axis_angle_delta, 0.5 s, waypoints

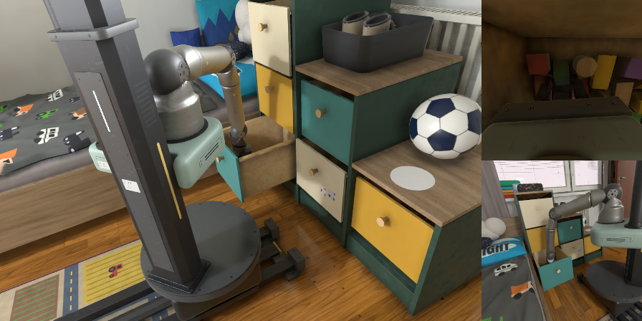R 530 97 33, 9 15 -98, 82 -57 -2, 39. Base. Camera -587 -523 913, 73 40 -55, 41 -91 -12

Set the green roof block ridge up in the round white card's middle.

position: 0.0 0.0 1.5; gripper: 0.0
